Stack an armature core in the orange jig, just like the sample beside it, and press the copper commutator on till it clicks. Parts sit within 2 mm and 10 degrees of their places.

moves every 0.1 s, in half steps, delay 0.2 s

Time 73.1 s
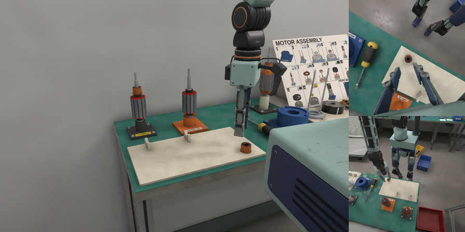C522 R549567401499600500457500410044e567420363

R506504494
hold
hold
hold
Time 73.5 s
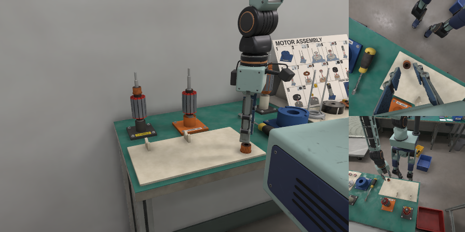C522 R551569399500600500457500410044e568420363

R498500499501500498500
hold
R500500500
hold
hold
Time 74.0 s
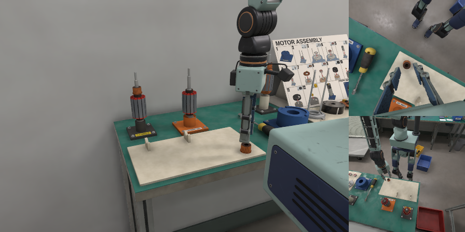C522 R550569399500600500457500410044e567420363

hold
R501516498
R503530499
R503536499
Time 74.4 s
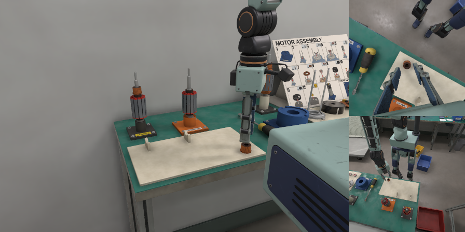C522 R551570399500600500457500410044e566420364

R502534501
R500526500
R500514500
R500506500
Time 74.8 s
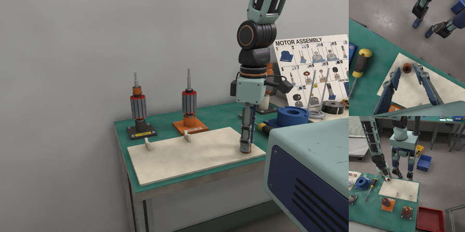C522 R551577399500600500457500410044e565425369

R500502500
hold
hold
R500500500500500500460
R500500500500500500460
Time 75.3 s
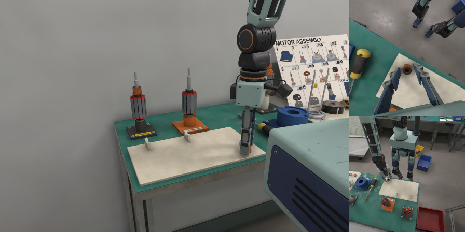C522 R551578399500600500457500410044e565426369

R500500500500500500460
R500500500500500500463
hold
hold
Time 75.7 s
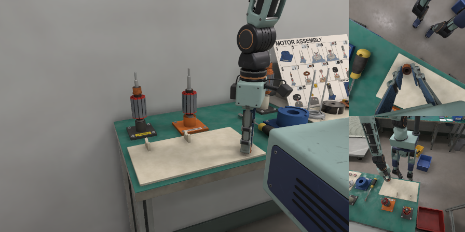C522 R551578399500600500457500410027e565426369

hold
hold
R500476500
R498450504
R485430519
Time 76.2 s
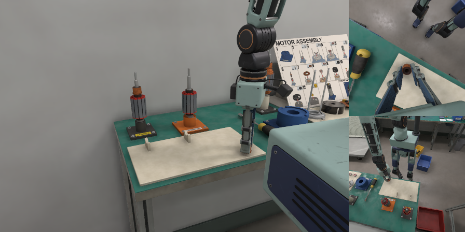C522 R551577399500600500457500410027e565424368

R471420536
R459418550
R453422556
R450422562
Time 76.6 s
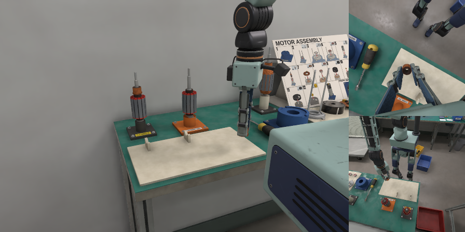C522 R547562404501600500457501410027e567417360

R450422562
R453422561
R453424561
R451424560
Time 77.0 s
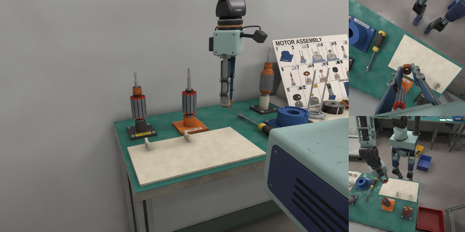C522 R536544418501600500457500410027e565416358

R450426562
R447438567
R444454572
R448478565
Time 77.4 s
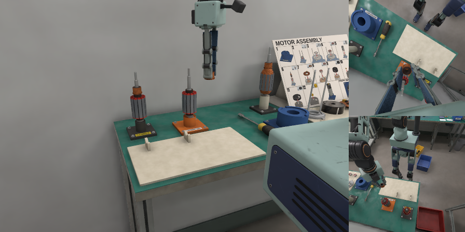C522 R526528431501600500457500410027e560419362

R458496555
R473504537
R484506521
R492502510
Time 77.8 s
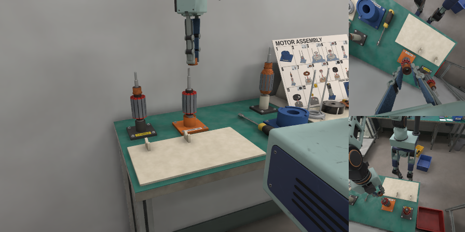C522 R515524444501600499457500410027e554429370

R498500504
hold
hold
hold
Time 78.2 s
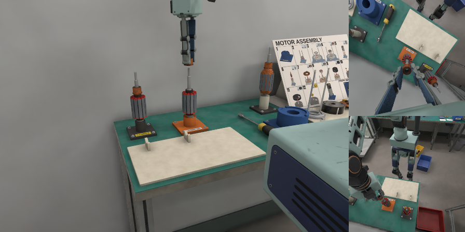C522 R514524446501600500457500410027e553430371

R500510500
R500522500
R500532500
R501536498
R501532498
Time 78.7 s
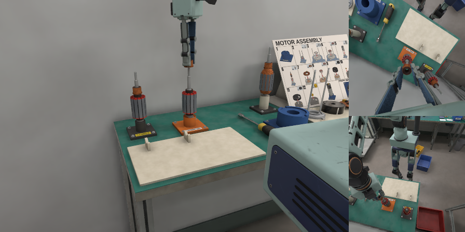C522 R514527446501600500457500410027e553431372

R500526500
R499518502
R500514500
R500508500
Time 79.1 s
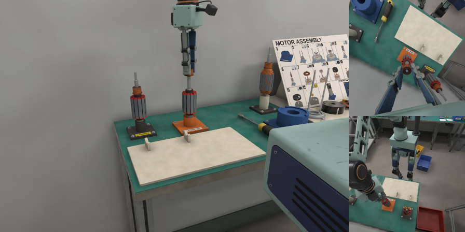C522 R514534446501600500457500410027e553433373

hold
hold
hold
R500516500
R500534500
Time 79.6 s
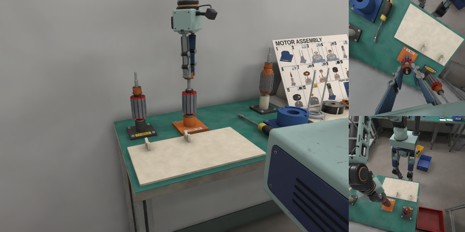C522 R514535446501600500457500410027e553434373

R500542500
R500536500
R500526500
R500518500
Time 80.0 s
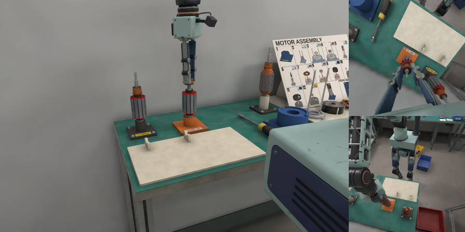C522 R514542446501600500457500410027e552437375

R500512500
R500516500
hold
hold
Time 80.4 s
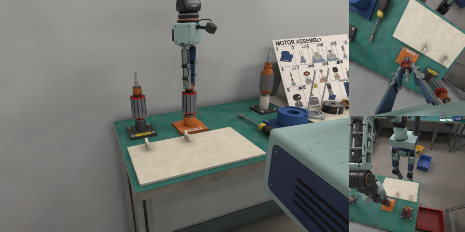C522 R514544446500600501457501410027e552437376

R500510500
R500504500
R500500500
R500496500
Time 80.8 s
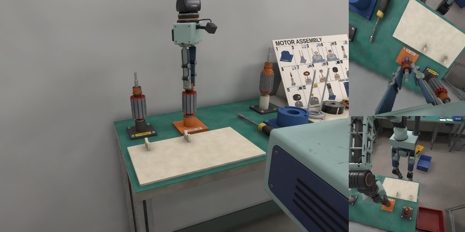C522 R514544446500600500457501410027e552437375

R500494500
hold
hold
R500494500499500502517
hold
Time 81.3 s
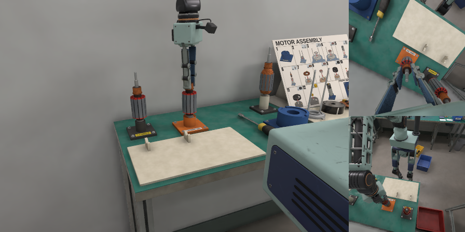C522 R514544446501600500457500410027e552437375

R500496500500500500500
R500502500
hold
hold
